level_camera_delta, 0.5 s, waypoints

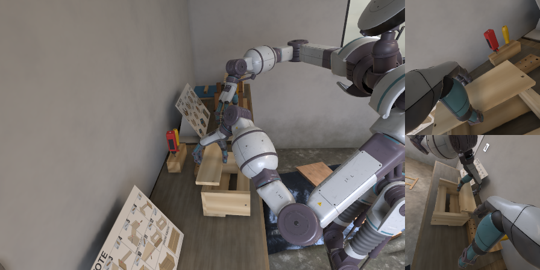R 83 593 1221, 1 100 0, -63 0 -78, 119, tips 22 -13 152, 30 128 154, 6 131 155. L -18 672 962, -1 100 0, 99 1 -17, 89, tips 21 -4 154, 30 -113 155, 6 -114 154. Base. Camera 1704, -5 49 87, 100 9 0

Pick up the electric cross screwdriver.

R500501500499501501500t500500500i500501500m500500500 L514515503500500499486t501469498i500520500m500511499 B500500500
